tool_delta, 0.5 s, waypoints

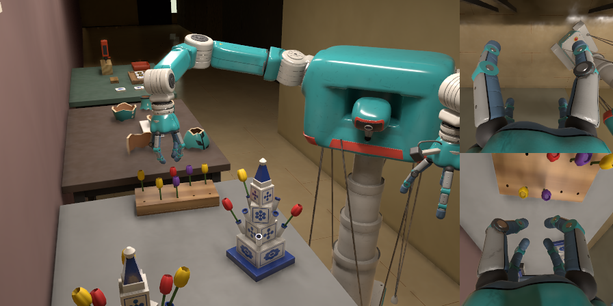R -175 495 1107, 7 99 -13, 90 -12 -42, 39, tips 0 -26 123, 26 0 123, 0 26 123, -26 0 123. L 432 430 763, 0 100 0, -89 0 45, 126, tips 0 73 123, 73 0 123, 0 -73 123, -73 0 123. Base. Camera 679, 0 40 92, 100 0 0

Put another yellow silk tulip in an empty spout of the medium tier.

R530375526513511499499t500500500i500500500m500500500r500500500 L500500500 B500500500
